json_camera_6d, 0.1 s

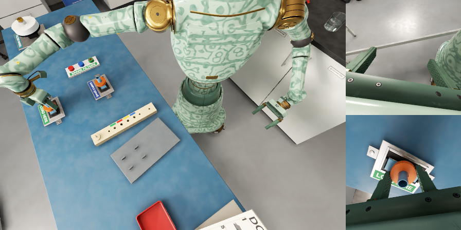R -567 -43 795, 4 44 90, 96 24 -16, 51. L 495 26 980, -73 61 31, -27 -67 70, 110. Base. Camera 1570, -3 -44 -90
{"right": {"position": [-0.567, -0.043, 0.795], "rotation": [0.289, -0.865, 0.410, 0.957, 0.245, -0.157], "gripper": 0.051}, "left": {"position": [0.495, 0.026, 0.980], "rotation": [-0.630, -0.427, -0.648, -0.266, -0.666, 0.697], "gripper": 0.110}, "base": [0.000, 0.000, 0.000]}

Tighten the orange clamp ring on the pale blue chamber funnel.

{"right": {"position": [-0.566, -0.043, 0.796], "rotation": [0.685, -0.665, 0.297, 0.727, 0.599, -0.335], "gripper": 0.041}, "left": {"position": [0.495, 0.026, 0.980], "rotation": [-0.630, -0.427, -0.648, -0.266, -0.666, 0.697], "gripper": 0.110}, "base": [0.000, 0.000, 0.000]}
